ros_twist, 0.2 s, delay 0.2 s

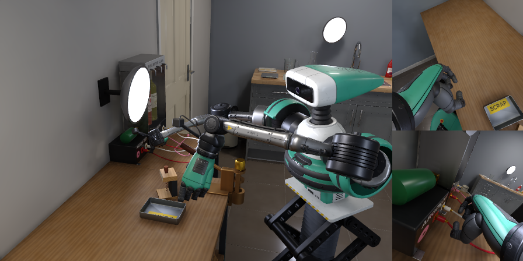R 540 -584 59, 10 -46 -88, -49 -79 36, 12, tips 17 28 106, 17 66 107, 7 43 74, -10 40 66, -21 39 59. L 586 93 223, 9 -48 -87, -54 -76 36, 12, tips 18 -27 106, 18 -66 108, 6 -43 74, -10 -40 66, -21 -39 59. Base. Camera 813 839 720, -31 -88 -37, -95 32 2

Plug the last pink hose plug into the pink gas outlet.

right_twist: {linear: {x: -0.243, y: 0.023, z: 0.096}, angular: {x: 0.21, y: 0.09, z: 0.89}}
right_gripper: {position: 0.012}
right_thumb: {thumb_x: 0.000, thumb_y: 0.000, thumb_z: 0.000}
right_index: {index_x: 0.000, index_y: 0.000, index_z: 0.000}
right_middle: {middle_x: 0.000, middle_y: 0.000, middle_z: 0.000}
right_ring: {ring_x: 0.000, ring_y: 0.000, ring_z: 0.000}
right_little: {little_x: 0.000, little_y: 0.000, little_z: 0.000}
left_twist: {linear: {x: -0.010, y: 0.116, z: -0.058}, angular: {x: 0.16, y: -0.11, z: -0.19}}
left_gripper: {position: 0.013}
left_thumb: {thumb_x: 0.000, thumb_y: 0.000, thumb_z: 0.000}
left_index: {index_x: 0.000, index_y: 0.000, index_z: 0.000}
left_middle: {middle_x: 0.000, middle_y: 0.000, middle_z: 0.000}
left_ring: {ring_x: 0.000, ring_y: 0.000, ring_z: 0.000}
left_little: {little_x: 0.000, little_y: 0.000, little_z: 0.000}
cmd_vel: {linear: {x: 0.000, y: 0.000}, angular: {z: 0.00}}
